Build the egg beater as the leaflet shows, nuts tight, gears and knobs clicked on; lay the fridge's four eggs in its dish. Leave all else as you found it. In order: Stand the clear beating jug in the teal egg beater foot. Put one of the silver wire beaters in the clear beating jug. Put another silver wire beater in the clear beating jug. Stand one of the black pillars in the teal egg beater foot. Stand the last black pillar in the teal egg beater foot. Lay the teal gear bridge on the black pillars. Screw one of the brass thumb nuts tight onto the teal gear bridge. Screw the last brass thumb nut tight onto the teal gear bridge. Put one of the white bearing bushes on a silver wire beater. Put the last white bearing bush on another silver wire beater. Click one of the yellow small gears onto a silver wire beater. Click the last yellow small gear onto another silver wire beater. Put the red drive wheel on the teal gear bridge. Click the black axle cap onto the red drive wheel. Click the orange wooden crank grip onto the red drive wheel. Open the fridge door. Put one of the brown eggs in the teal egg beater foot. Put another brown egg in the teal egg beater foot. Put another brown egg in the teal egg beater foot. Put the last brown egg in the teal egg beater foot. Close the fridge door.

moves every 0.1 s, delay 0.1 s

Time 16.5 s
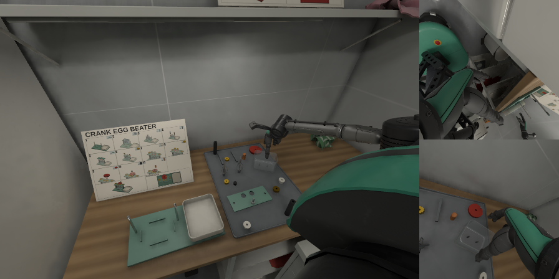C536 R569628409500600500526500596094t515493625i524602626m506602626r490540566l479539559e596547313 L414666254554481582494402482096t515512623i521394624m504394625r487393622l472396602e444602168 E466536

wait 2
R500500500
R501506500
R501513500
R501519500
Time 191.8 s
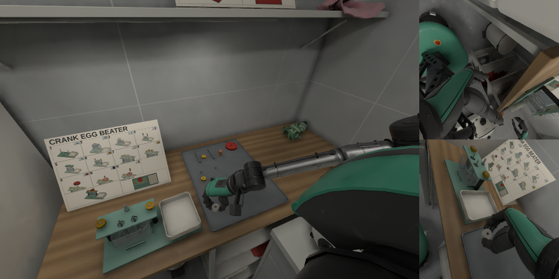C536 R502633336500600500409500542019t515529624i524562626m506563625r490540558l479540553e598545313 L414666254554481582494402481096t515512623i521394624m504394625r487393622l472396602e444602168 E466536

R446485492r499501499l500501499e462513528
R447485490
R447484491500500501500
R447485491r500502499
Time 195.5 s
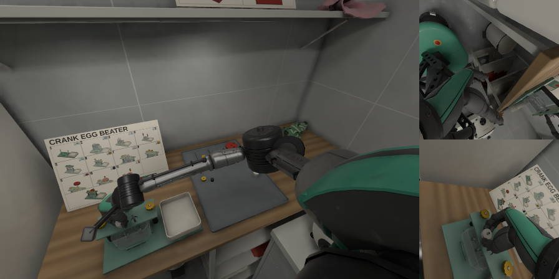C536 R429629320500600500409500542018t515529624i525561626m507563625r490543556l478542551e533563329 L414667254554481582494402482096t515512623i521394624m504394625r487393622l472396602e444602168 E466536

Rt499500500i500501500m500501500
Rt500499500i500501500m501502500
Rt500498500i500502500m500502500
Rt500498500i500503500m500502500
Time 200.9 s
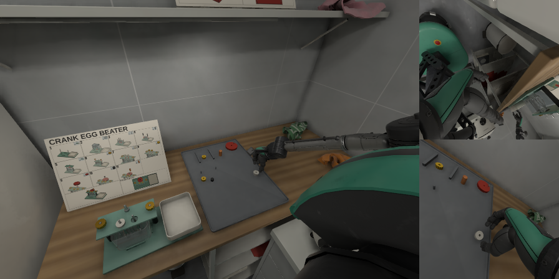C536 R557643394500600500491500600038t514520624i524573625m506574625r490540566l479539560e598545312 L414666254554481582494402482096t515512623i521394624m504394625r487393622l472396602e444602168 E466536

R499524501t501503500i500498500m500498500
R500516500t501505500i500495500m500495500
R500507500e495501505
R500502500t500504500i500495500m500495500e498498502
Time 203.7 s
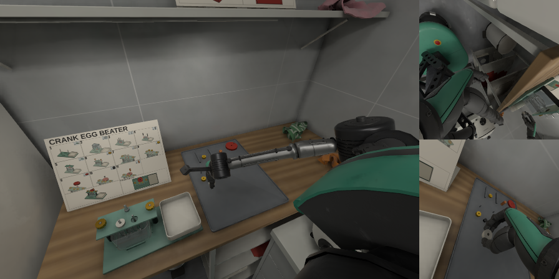C536 R499632361500600500491500600018t515529624i523561625m506563625r490543556l478542551e581554324 L414666254554481582494402482096t515512623i521394624m504394625r487393622l472396602e444602168 E466536

R453486473
R454487473
R454487473e457509510
R454487473e454507508
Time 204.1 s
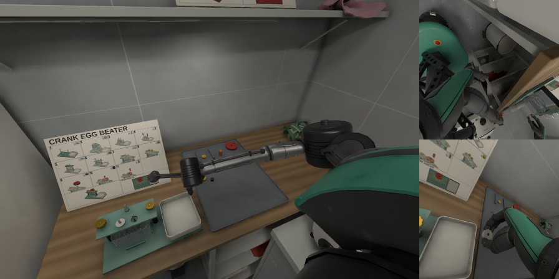C536 R480627349500600500491500600018t515529624i523560625m506563625r490543556l478542551e566559329 L414666254554481582494402482096t515512623i521394624m504394625r487393622l472396602e444602168 E466536

R454487473e453507505
R453487473e451508501
R453488472e451506498
R454488473e451504495
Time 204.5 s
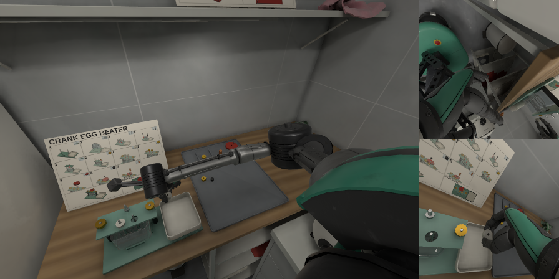C536 R461621338500600500491500600018t515529624i523560625m506563625r490543556l478542551e546562331 L414666254554481582494402482096t515512623i521394624m504394625r487393622l472396602e444602168 E466536

R457488475500500501500e454502493
R463491478
R477500486
R490509494
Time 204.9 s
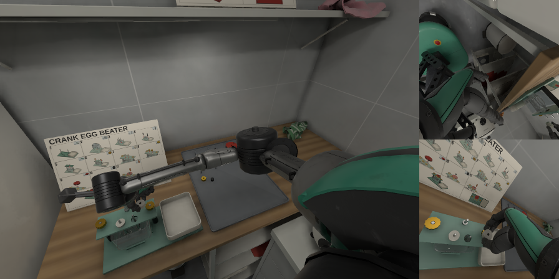C536 R445617328500600500491500600018t515529624i523560625m506563625r490543556l478542551e527564328 L415666254554481582494402482096t515512623i521394624m504394625r487393622l472396602e444602168 E466536

R498509499
hold
hold
R500500500
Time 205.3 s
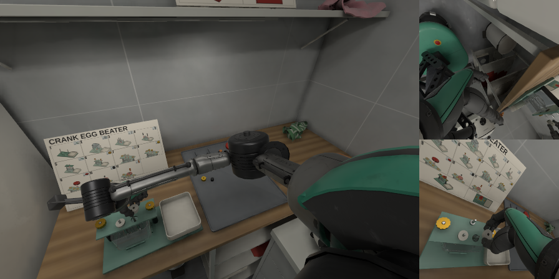C536 R440619325500600500491500600018t515529624i523560625m506563625r490543556l478542551e524565326 L414666254554481582494402482096t515512623i521394624m504394625r487393622l472396602e444602168 E466536

hold
hold
hold
R497503497
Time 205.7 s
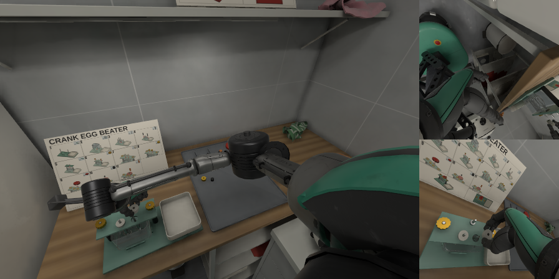C536 R440619325500600500491500600018t515529624i523560625m506563625r490543556l478542551e524565327 L414666254554481582494402482096t515512623i521394624m504394625r487393622l472396602e444602168 E466536

R493505495
R492505494
R494503496
R498504499
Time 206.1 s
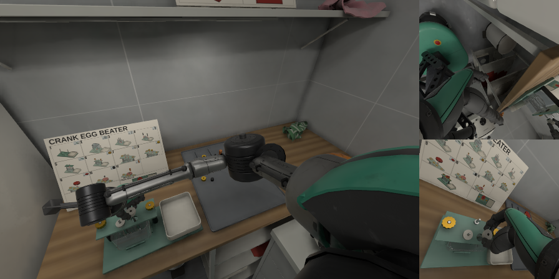C536 R438621324500600500491500600018t515529624i523560625m506563625r490543556l478542551e522566325 L414666254554481582494402482096t515512623i521394624m504394625r487393622l472396602e444602168 E466536

R501505501
R502505501
R501504501
hold
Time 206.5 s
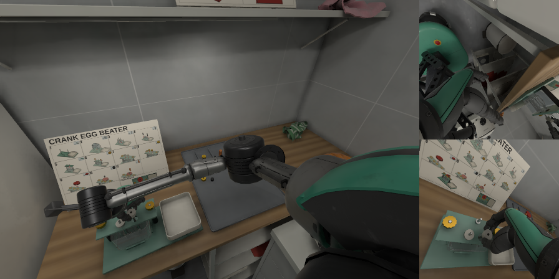C536 R438623324500600500491500600018t515529624i523560625m506563625r490543556l478542551e521567325 L414666254554481582494402482096t515512623i521394624m504394625r487393622l472396602e444602168 E466536

hold
hold
hold
R501504500
R501509499
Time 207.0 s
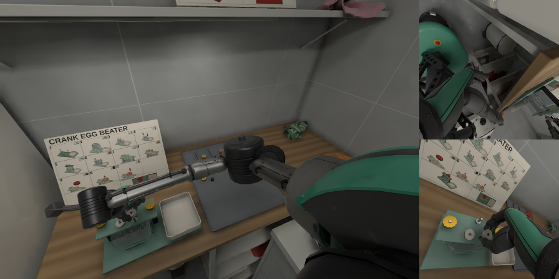C536 R438623324500600500491500600018t515529624i523560625m506563625r490543556l478542551e522567325 L414666254554481582494402482096t515512623i521394624m504394625r487393622l472396602e444602168 E466536

R500513499
R500514500
R500510500
R500505500t499510498i500496499m500494498
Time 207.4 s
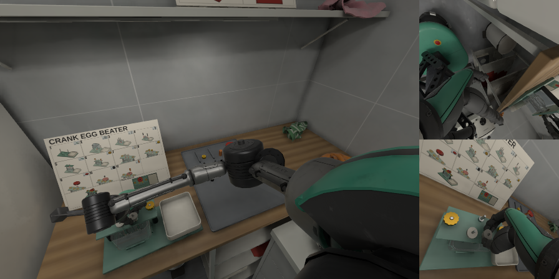C536 R438629324500600500491500600018t515529624i523560625m506563625r490543556l478542551e522569324 L414666254554481582494402482096t515512623i521394624m504394625r487393622l472396602e444602168 E466536

Rt500503499i500499499m500498499
Rt500499500i500501500m500501500
Ri500502500m500501500
Rt500498500i500502500m500502500
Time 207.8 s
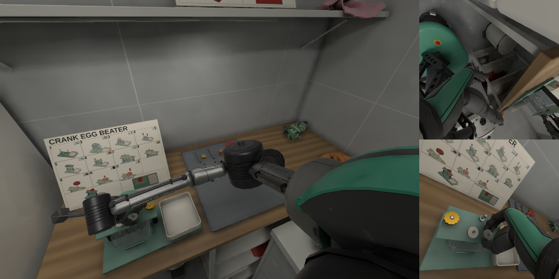C536 R438629324500600500491500600020t515528624i523561625m506563625r490543556l478542551e521570324 L414666254554481582494402482096t515512623i521394624m504394625r487393622l472396602e444602168 E466536

Rt500498500i500503500m500503500
Rt500494500i500508500m500507500r500499501l500499501
Rt500491500i500512500m500509500r500499502l501497503
Ri500512500m500509500r500498506l500499504
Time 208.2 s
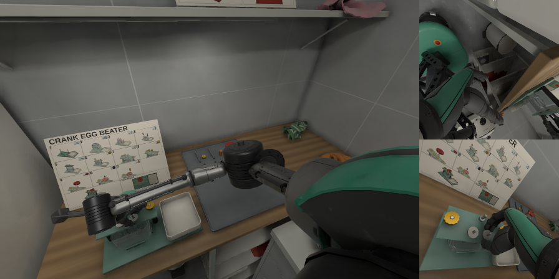C536 R438629324500600500491500600029t515524624i523566625m506568625r490542556l478542551e521570323 L414666254554481582494402482096t515512623i521394624m504394625r487393622l472396602e444602168 E466536

Rt500499500i500509500m500507500r500499504l501498504
Rl501499505
Ri500503501r500498503
Ri500501501m501500501r500498503l500500503
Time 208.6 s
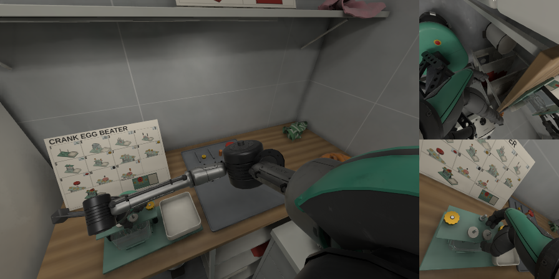C536 R438629324500600500491500600040t515520624i523576625m506576625r490541561l479539557e521570324 L414666254554481582494402482096t515512623i521394624m504394625r487393622l472396602e444602168 E466536

Ri500500501m501499501r500499503
Ri501499500m500497500l500500501
R500500500i501499500m500496500r500501501e499496501
R500489500i501498500r500501501
R500476500r500501501
